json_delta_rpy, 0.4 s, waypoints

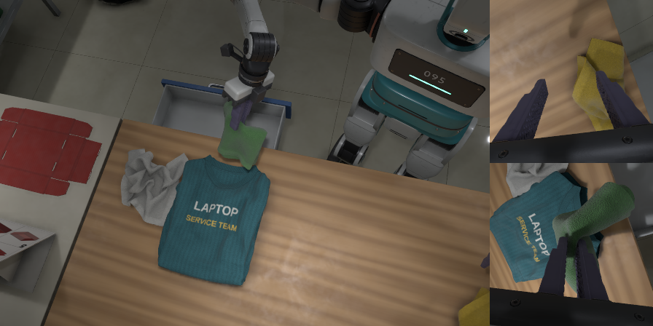R 416 -379 1068, 40 -10 -91, -88 23 -42, 12. L 382 375 974, 11 9 -99, 2 100 9, 68. Base. Camera 742 -12 2072, -22 -27 -94, -55 83 -10

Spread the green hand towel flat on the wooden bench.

{"right": {"position": {"x": -24.6, "y": -63.3, "z": -3.5}, "rotation": {"roll": 0.5, "pitch": 1.3, "yaw": -10.6}, "grip": 0.06}, "left": {"position": {"x": 0.2, "y": 0.1, "z": -0.1}}, "base": {"forward": -0.1, "left": 0.0, "turn_left": 0.0}}
